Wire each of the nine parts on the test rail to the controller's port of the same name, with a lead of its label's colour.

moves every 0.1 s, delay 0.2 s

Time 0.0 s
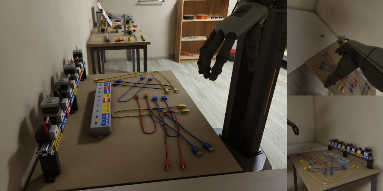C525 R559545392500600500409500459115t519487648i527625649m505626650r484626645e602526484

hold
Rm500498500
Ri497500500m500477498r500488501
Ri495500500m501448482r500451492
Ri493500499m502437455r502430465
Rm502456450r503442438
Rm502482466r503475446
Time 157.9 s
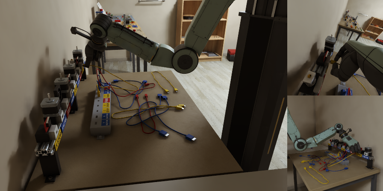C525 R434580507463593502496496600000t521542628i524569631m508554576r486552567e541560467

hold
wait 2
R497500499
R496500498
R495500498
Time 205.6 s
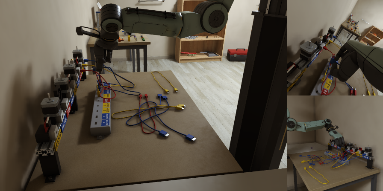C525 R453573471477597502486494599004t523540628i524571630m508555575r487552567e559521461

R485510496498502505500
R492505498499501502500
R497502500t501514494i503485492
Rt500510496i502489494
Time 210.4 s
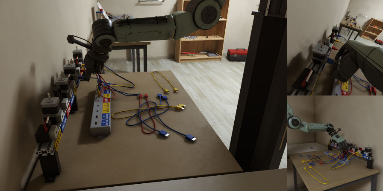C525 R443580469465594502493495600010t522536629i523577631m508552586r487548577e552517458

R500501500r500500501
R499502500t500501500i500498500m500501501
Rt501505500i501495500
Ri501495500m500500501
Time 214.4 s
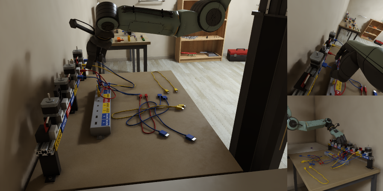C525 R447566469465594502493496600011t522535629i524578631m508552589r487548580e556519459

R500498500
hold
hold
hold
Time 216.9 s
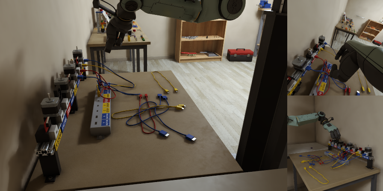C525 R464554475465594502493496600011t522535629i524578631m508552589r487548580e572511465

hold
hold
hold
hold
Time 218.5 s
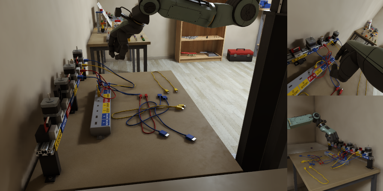C525 R474561470478597486444500583008t522537629i524576631m508552590r487548580e591517471

R522513491498471498500
R521512491498471499500
R521513491499472499500
R521513492499472499500
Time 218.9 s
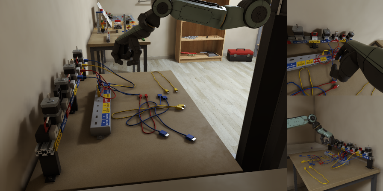C525 R484567465491597477414504551008t522537629i524576631m508552590r487548580e603519475

R521514491499472499500
R521514491499472499500
R522514491499471498500
R522514490499471498500
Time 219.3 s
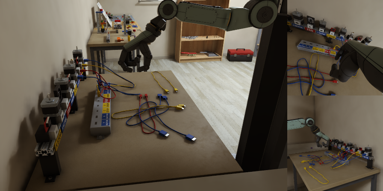C525 R494573461503597475401506510008t522537629i524576631m508552590r487548580e609520475

R521514490498470499500
R522514490498470498500
R522514490497470498500
R522515491497470499500
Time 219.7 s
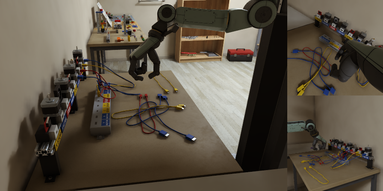C525 R505579457515596478406507466008t522537629i524576631m508552590r487548580e608519476

R522517491497470499500
R522518490497471499500
R521517490497471500500
R521517490497472501500
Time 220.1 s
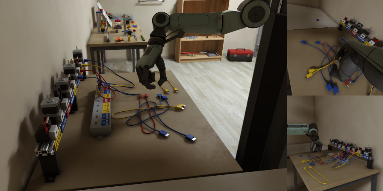C525 R515586453525595483431505428008t522537629i524576631m508552590r487548580e602519477

R518515492498477501500
R515512494498482500500
R510508496499488500500
R506504498499493500500
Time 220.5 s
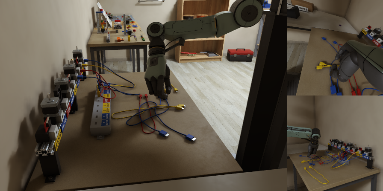C525 R524593449529595491465501406008t522537629i524576631m508552590r487548580e596518477

hold
R501501500500499500500
hold
hold
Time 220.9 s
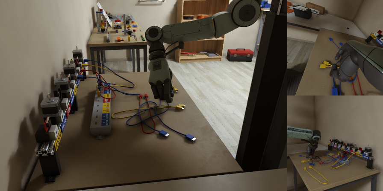C525 R527595448530595493478500403008t522537629i524576631m508552590r487548580e594518477

hold
R497497507
R495493516
R492492527
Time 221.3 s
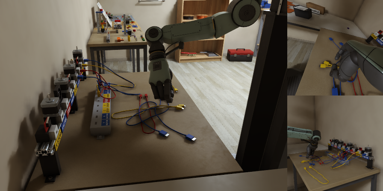C525 R527595449530595493478500402008t522537629i524576631m508552590r487548580e594518477

R490493535
R489495535
R490497531
R494499521
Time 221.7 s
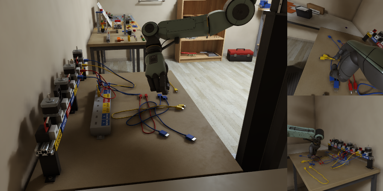C525 R523592461529595493478499403008t522537629i524576631m508552590r487548580e591517479

R497500512
R499500505
hold
hold
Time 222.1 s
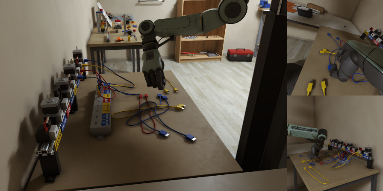C525 R521592469530595493478499402008t522537629i524576631m508552590r487548580e586516482

hold
Rt515505503i499506503m500499505r500500501
Rt541525499i498542511m498511536r499501521
Rt554546486i502576499m496562560r496528554
Rt541561469i510578482m498615535r492588555
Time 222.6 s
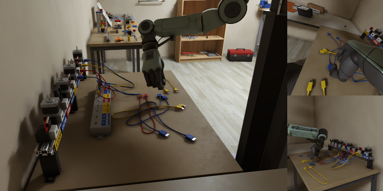C525 R521592469530595493478500402008t526538630i523578632m508552591r487548580e585516482

Rt508562461i510549476m500610495r492618512
Rt491543470i509519485r495590480
Rt484523484i504505495m501519486r500529485
Rt491505499i498489511m500501500r501503498
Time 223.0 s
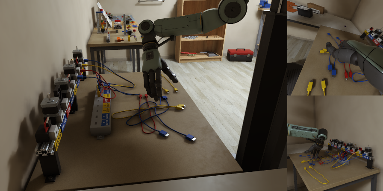C525 R521592469530595493478500402041t584602603i530665623m505659642r479632642e585516482

Rt496485510i489454531m499450522r501476515
Rt490466516i489417533m500394504r504417512
Rt477451511i494412517m502389459r507390471
Rt464447499i500436500m503435445r507419441
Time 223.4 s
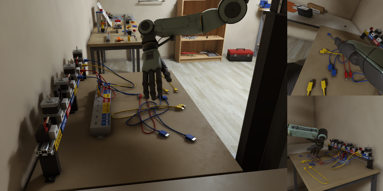C525 R521592469530595493478500402019t568620594i529654634m505663639r479659629e585516482

Rt473464493i502469495r504471447
Rt485483493i501489497m501497490
Rt493495495m500499493r500500493
R500501500t498497498i500497499
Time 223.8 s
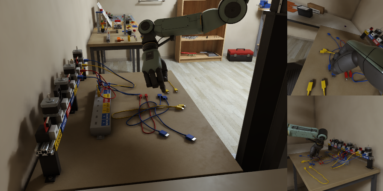C525 R521592469530595493478500402000t535559602i523563651m507553597r486549586e585516482

R501509501t497498499r500500499
R501516503t498499499
R500515502i500499500
R500510501
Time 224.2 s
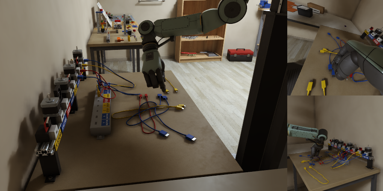C525 R521593470530595493478500402000t528553597i523558649m508552590r486549580e585516483

R500506500
R500503500500500500500
R502502500
R504501500
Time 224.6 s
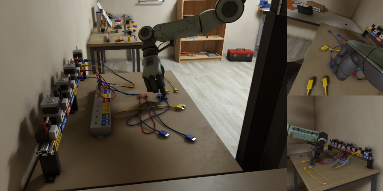C525 R521598470530595493478500402000t527553596i523557649m507552590r487549580e583515483

R507501499
R510501499i500501500
R514501499
R515501498
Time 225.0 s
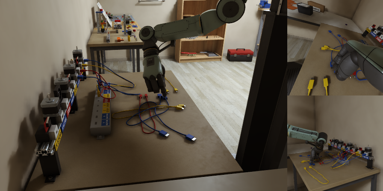C525 R522598470530595493478500402000t527553596i523557649m507552590r487549580e584516483

R515501498i499502501
R513500499
R512500499i500501500
R511500499
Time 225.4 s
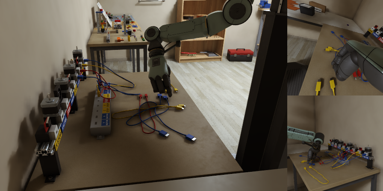C525 R528599470530595493478500402000t527553597i523557649m507552590r487549580e591517482

R508500499
R504500499
R502499500
hold
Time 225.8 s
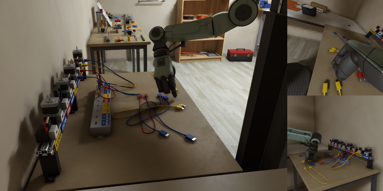C525 R533599469530595493478500402000t527553596i523558649m507552590r487549580e595518480

R500495500
R500492500
R500494500
hold
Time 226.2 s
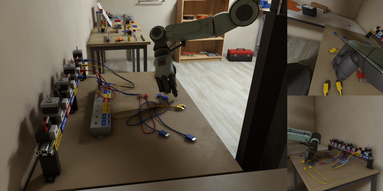C525 R533597469530595493478500402000t527553596i523558649m507552590r487549580e596518480

hold
hold
R500496491
R500492482
R501492474
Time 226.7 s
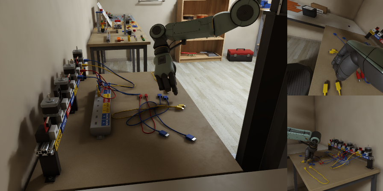C525 R533596469530595493478500402000t527553596i523558649m507552590r487549580e596518480

R501495469
R501500467
R500503469
R499507477
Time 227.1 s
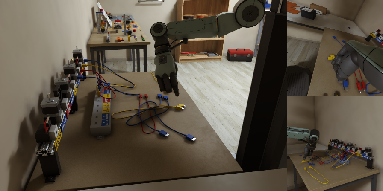C525 R533593459530595494478500402000t527553596i523558649m507552590r487549580e600519478

R500510486
R500510493
R500508498
R500505500
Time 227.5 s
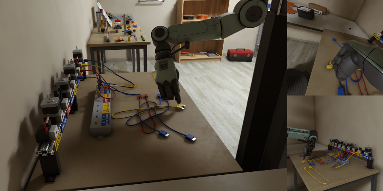C525 R534596448530595494478500402000t527553596i523558649m507552590r487549580e600519476

R500503500i499503501
R500502499
R500501497
R500501493i499503501
